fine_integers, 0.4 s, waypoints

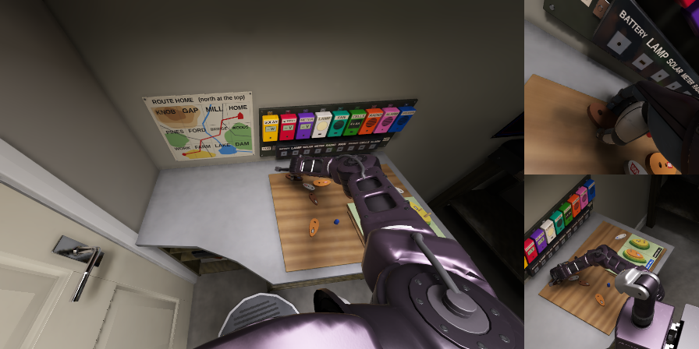R 601 -326 24, 0 0 -100, 84 -54 0, 34, tips 14 19 105, 18 65 106, 3 65 106, -11 71 102, -23 73 92. Base. Head -17 50. Camera 125 -25 685, 61 -19 -77, -29 -96 0
60081,-32646,2445,-27528,-15114,-9,3383,1367,1864,10480,1823,6491,10552,322,6523,10570,-1063,7083,10243,-2322,7275,9170,0,0,0,-2967,8714

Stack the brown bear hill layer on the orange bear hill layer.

60083,-32658,2454,-27531,-15112,-8,1256,1528,4475,9935,1900,5092,10226,353,5126,10079,-1066,7064,10242,-2322,7279,9168,2,-10,0,-2964,8714
